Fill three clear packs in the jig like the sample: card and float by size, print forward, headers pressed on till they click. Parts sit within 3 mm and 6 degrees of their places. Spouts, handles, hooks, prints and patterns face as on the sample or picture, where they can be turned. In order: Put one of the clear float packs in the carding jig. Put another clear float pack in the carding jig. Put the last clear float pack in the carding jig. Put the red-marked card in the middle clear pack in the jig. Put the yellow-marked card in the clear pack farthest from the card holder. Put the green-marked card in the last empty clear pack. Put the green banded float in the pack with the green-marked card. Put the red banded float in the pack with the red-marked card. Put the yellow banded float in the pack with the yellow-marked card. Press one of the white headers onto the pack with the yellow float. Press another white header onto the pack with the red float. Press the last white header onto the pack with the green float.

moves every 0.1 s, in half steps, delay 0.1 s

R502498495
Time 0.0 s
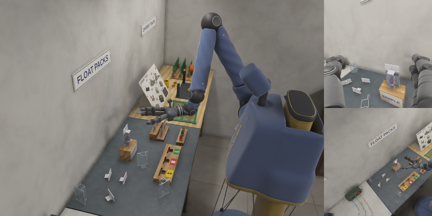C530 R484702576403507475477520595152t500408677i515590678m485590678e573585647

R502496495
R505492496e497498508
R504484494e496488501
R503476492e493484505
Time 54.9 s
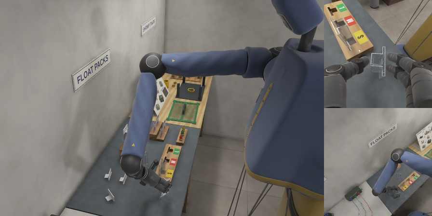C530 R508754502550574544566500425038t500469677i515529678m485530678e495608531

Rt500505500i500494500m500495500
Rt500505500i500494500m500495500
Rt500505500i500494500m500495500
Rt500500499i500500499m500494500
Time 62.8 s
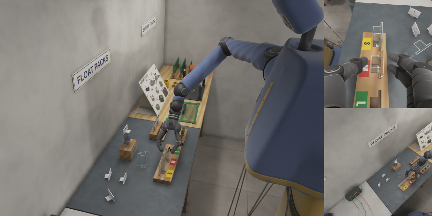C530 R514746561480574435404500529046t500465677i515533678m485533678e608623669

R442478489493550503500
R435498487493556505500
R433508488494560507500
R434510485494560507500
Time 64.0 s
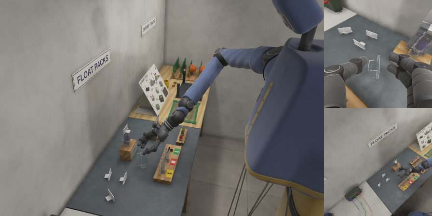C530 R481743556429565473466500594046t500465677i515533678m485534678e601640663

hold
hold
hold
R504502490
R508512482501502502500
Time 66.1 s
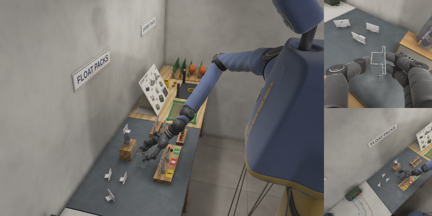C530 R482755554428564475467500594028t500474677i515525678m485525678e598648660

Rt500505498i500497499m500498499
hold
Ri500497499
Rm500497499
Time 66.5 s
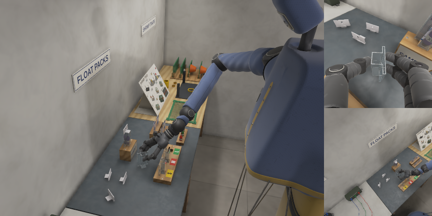C530 R482755554428564475467500594027t500475676i515524678m485524678e598648660

hold
hold
R502484499
R504470505500496500500
R514460531500484500500
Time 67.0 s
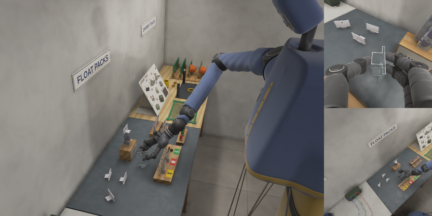C530 R482753554428564474466500594026t500475676i515524678m485524678e599648660

R524458561500468500500e560426536
R536464585500456500500e573416538
R544470594500448500500e575420532
R557476589499442498500
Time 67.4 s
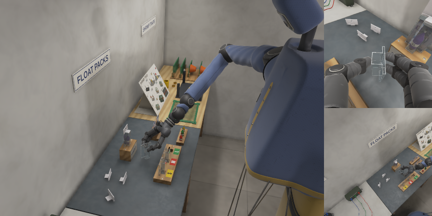C530 R488746567436564458445499584026t500475676i515524678m485524678e609635667

R571484575499440498500
R585494557501440497500
R594500542501442497500
R592504526499446498500e506474504
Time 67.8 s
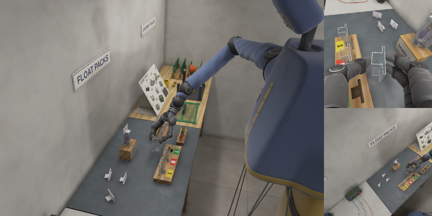C530 R503744582459564436416499554026t500475676i515524678m485524678e622623671

R588508515499452498500
R566506508500464500500
R542504503500476500500
R522502500
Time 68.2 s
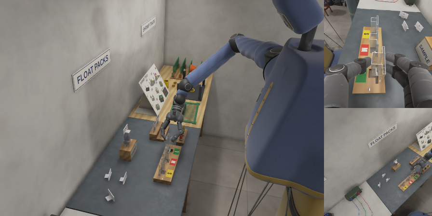C530 R520746586480564426403499526026t500475676i515524678m485524678e623619671

hold
R503496497501498497500
R501496497
hold
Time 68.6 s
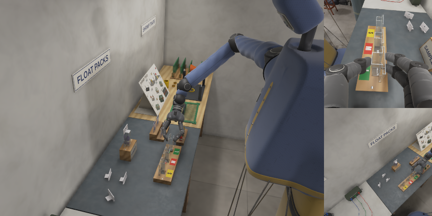C530 R521746586482564426403500523026t500475676i515524678m485524678e623619671

hold
hold
R503498497
R503502497
R501504497499502503500
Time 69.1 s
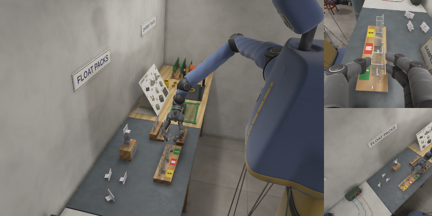C530 R521746586482564426403500523026t500475676i515524678m485524678e622619671

R500504496
R503504497
R501504497500502500500
R501506497
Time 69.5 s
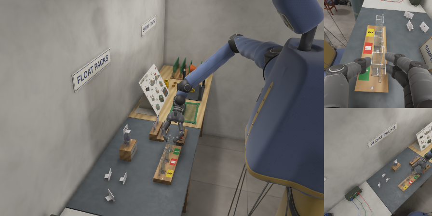C530 R521748586481564425403499525026t500475676i515524678m485524678e622620671

R501508497
R501508497
R501508497
R501508497
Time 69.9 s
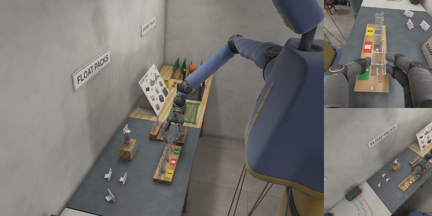C530 R521750585480564425403499525026t500475676i515524678m485524678e622621671

R502510499
R502508499
R503506497
R503504497t500502500i500498500m500499500
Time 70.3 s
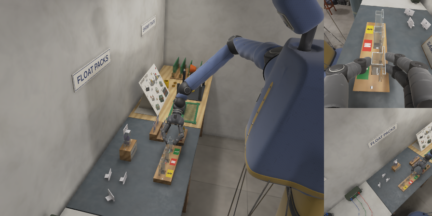C530 R521752586480564425403499525026t500475676i515524678m485524678e621622671

R501500497t500499500i500499500m500499500
Rt500498500i500502500m500502500
Rt500497500i500503500m500503500
Rt500497500i500505500m500505500
Rt500495500i500505500m500505500
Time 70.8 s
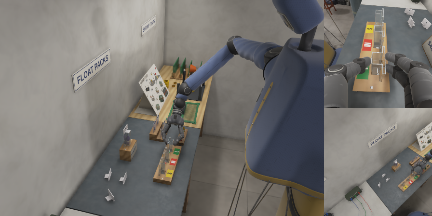C530 R521753585480564425403499525031t500472676i515526678m485526678e621623671

Ri500504500m500504500
Ri500503500
hold
Rm500501500
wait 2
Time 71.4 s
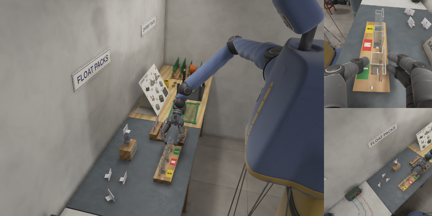C530 R521753585480564425403499525040t500468676i515531678m485531678e621623671

R501486497
R502470499
R499444509e515476505
R494430524t500504500i500496500m500496500e524466506
R480436553t500512500i500488500m500488500e517474504
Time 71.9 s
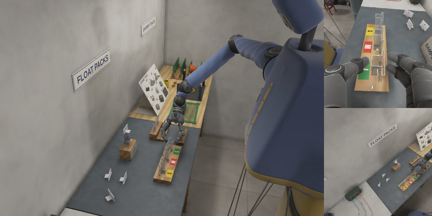C530 R521747586480564425403500525040t500468676i515531678m485531678e623620671

R474460579i500488500e499484503
R466476598t500501500i500499500m500499500e485486500
R464486603t500504499i500496499m500497499
R465490602t500503500i500496500m500496500
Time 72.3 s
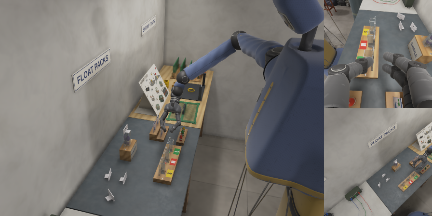C530 R516738602480564425403499525021t500478676i515521678m485521678e625615672

R466490600502502499500t500503500i500497500m500497500
R467488601t500503499i500497499m500497499
R469490601t500502500i500498500m500498500e451492496
R467490601i500498500
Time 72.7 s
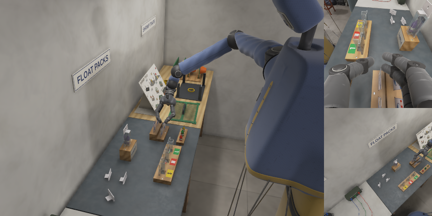C530 R508736624480564426403500526016t500480676i515519678m485519678e620614672

R465490600t500503500i500497500m500498500
R469494590t500500501i500499500m500499500
R474500579
R485508549502502499500i500501500
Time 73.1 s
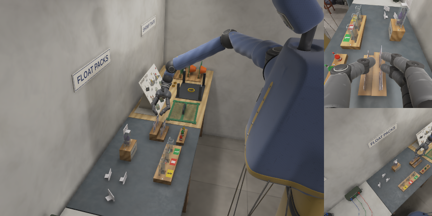C530 R500735645480564425403500526011t500483676i515516678m485517678e609613670

R493516520
R501514502502500499500
hold
hold
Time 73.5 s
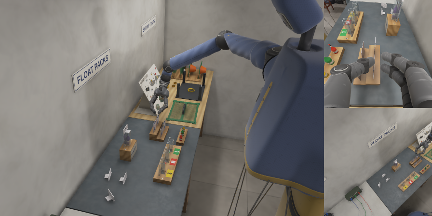C530 R498738652480564426404500526013t500482677i515517678m485517678e603614669

hold
R509500490
R513506484502502499500
R513528484
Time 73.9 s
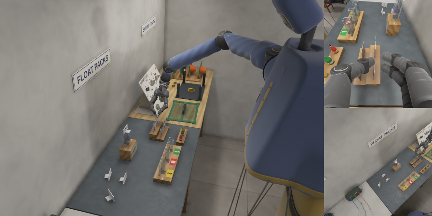C530 R498738652480564426404500526013t500482677i515517678m485517678e603614669

R507546491
R502544495
R499528498
R501512497
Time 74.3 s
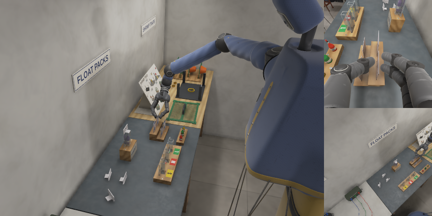C530 R499747650480565426404500527013t500482677i515517678m485517678e602620668

hold
hold
Rt500505499i500497500m500497500
Rt500506499i500496500m500496500
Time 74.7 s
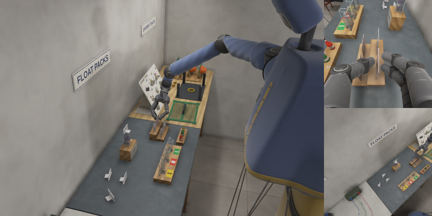C530 R499748650479565427404500527013t500482677i515517678m485517678e603620668

Ri500496500m500496500
Rt500504500i500496500m500496500
Rt500504500i500496500m500496500
Ri500496500m500496500
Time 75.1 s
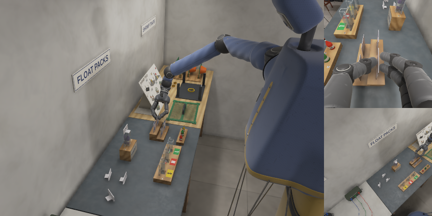C530 R499748650479565427404500527002t500488676i515512678m485512678e602620668

R503496497t500503500i500495500m500496500
Rt500501500i500499500m500499500
Rt500503499i500498499m500498499
Rt500505497
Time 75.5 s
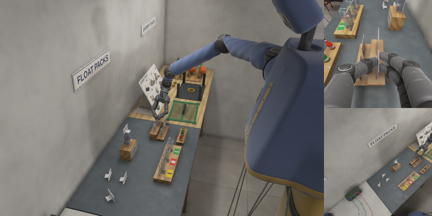C530 R500748650479565427404500527000t500489677i515510678m485510678e603620668

Rt500506497i500496498m500496498
R501494497t500505498
R501484497e491494499
R503466497e500482500
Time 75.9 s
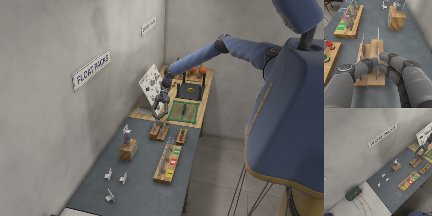C530 R499748650479565427404500527000t500490676i515510678m485510678e603620668

R501438493498500501500
R502414484496500501500
R505408464491500504500
R507406443485500506500
